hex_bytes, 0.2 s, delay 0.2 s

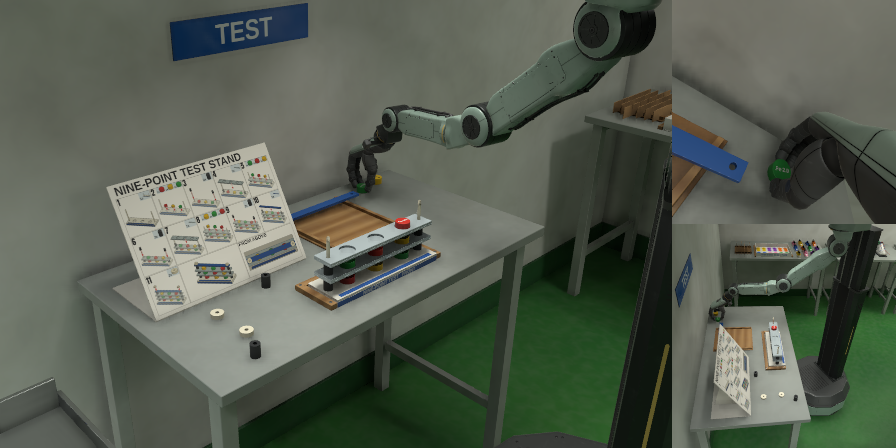R 83 838 2049, 0 100 0, -58 0 81, 28, tips 20 33 148, 30 81 150, 8 80 150, -13 49 72. Base. Camera 863, 0 43 90, 100 0 0

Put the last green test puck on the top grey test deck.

89372C72E7FC8017A2E238008008008047F27FC8007F27F68008027F4800800800
